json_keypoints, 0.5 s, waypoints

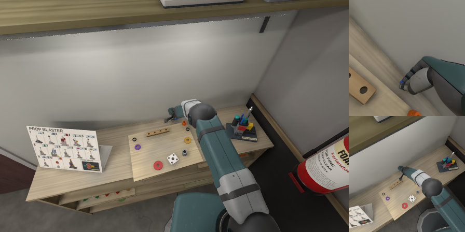R 679 330 44, 2 -2 -100, 87 49 0, 0, tips 15 36 124, 16 56 126, 6 44 69. Base. Head 11 51. Camera 15 187 927, 61 12 -78, 19 -98 0
{"arm": {"points": [676.5, 332.9, 163.7, 669.8, 325.4, 43.7, 687.3, 335.1, 43.7], "thumb": [15.2, 36.3, 124.4], "index": [16.0, 56.1, 125.9], "middle": [6.4, 43.8, 68.5]}, "base": [0.0, 0.0, 0.000], "head": [0.189, 0.895]}

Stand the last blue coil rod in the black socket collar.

{"arm": {"points": [651.0, 169.6, 220.9, 659.6, 200.5, 104.8, 679.3, 200.4, 108.0], "thumb": [16.2, 43.7, 122.3], "index": [17.0, 49.3, 123.8], "middle": [6.4, 43.8, 68.6]}}
